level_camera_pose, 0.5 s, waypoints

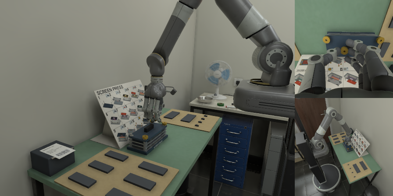R 47 347 999, -1 100 -2, -53 -2 -85, 21, tips 0 -21 175, 30 14 176, 0 23 179, -30 14 176. Base. Camera 481, 0 24 97, 100 -2 0
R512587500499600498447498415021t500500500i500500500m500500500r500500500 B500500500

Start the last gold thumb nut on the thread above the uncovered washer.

R493587485502600497547497412006t500506498i500499500m500488496
